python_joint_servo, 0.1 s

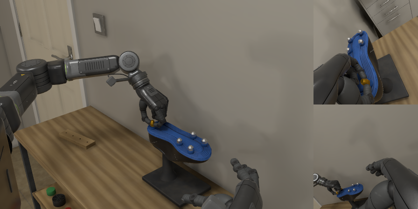R joints 38 38 -15 109 -77 53 -146, 462 -98 356, -21 95 -22, 93 27 25, 96, tips 15 -12 123, 21 106 124, 4 106 125, -13 107 122, -28 104 102. L joints 99 77 -95 85 120 -68 -52, 464 419 205, 0 0 -100, -57 82 0, 4, tips 19 -33 106, 18 -59 107, 6 -43 69, -10 -40 61, -21 -40 55. Torso joints 300. Base. Camera 246 -622 785, 20 88 -43, 97 -24 -6
right.servo_j([0.666, 0.662, -0.255, 1.894, -1.337, 0.923, -2.547])
right.gripper.move(0.096)
right.move_thumb(0.015, -0.012, 0.123)
right.move_index(0.021, 0.106, 0.124)
right.move_middle(0.004, 0.106, 0.125)
right.move_ring(-0.013, 0.107, 0.122)
right.move_little(-0.028, 0.104, 0.102)
left.servo_j([1.728, 1.335, -1.655, 1.482, 2.093, -1.181, -0.916])
left.gripper.move(0.004)
left.move_thumb(0.019, -0.033, 0.106)
left.move_index(0.018, -0.059, 0.107)
left.move_middle(0.006, -0.043, 0.069)
left.move_ring(-0.010, -0.040, 0.061)
left.move_little(-0.021, -0.040, 0.055)
torso.move(0.300)
base.move(0.000, 0.000, 0.000)

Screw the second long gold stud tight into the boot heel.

left.servo_j([1.683, 1.204, -1.611, 1.269, 2.214, -1.443, -1.335])
left.gripper.move(0.000)
left.move_thumb(0.018, -0.037, 0.104)
left.move_index(0.019, -0.054, 0.105)
left.move_middle(0.006, -0.043, 0.066)
left.move_ring(-0.010, -0.040, 0.058)
left.move_little(-0.021, -0.040, 0.053)
